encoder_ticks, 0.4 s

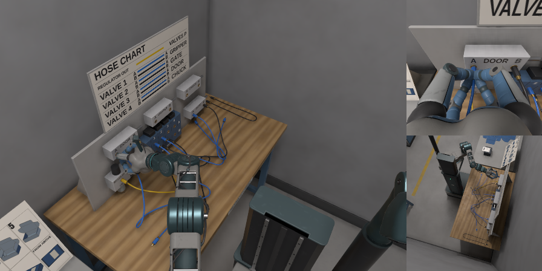R joints 46 100 38 79 -51 8 113, -156 -646 269, 1 -92 -40, -71 27 -65, 4, tips 0 -10 152, 7 0 152, 0 13 155, -15 0 156. Torso joints 577. Base. Camera 357 42 1146, -61 -39 -69, -54 84 1
2575,3190,2476,2942,1465,2138,3337,4,0,-10,152,7,0,152,0,13,155,-15,0,156,577,0,0,2048

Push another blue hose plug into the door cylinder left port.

2583,3170,2485,2928,1474,2135,3343,0,0,4,144,-16,0,134,0,-18,132,17,0,133,577,0,0,2048
